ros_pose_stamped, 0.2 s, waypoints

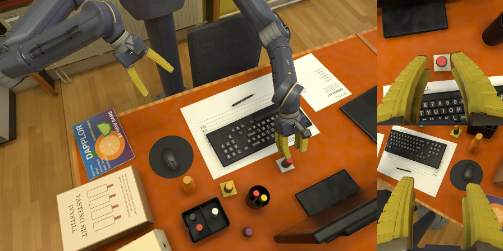R 508 -107 1144, 42 39 -82, 37 -90 -24, 89. L 821 291 908, 59 4 -81, 7 -100 0, 42. Camera 1003 -117 1754, -45 8 -89, 31 95 -7
right_pose: {position: {x: 0.5078, y: -0.1069, z: 1.1442}, orientation: {x: -0.942, y: -0.151, z: -0.249, w: 0.168}}
right_gripper: {position: 0.0887}
left_pose: {position: {x: 0.8207, y: 0.2905, z: 0.9082}, orientation: {x: -0.950, y: -0.033, z: -0.312, w: 0.010}}
left_gripper: {position: 0.0418}

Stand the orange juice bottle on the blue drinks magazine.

right_pose: {position: {x: 0.5530, y: -0.1113, z: 1.1181}, orientation: {x: -0.946, y: -0.144, z: -0.252, w: 0.146}}
right_gripper: {position: 0.0487}
left_pose: {position: {x: 0.7852, y: 0.2887, z: 0.9402}, orientation: {x: -0.950, y: -0.033, z: -0.310, w: 0.011}}
left_gripper: {position: 0.0405}
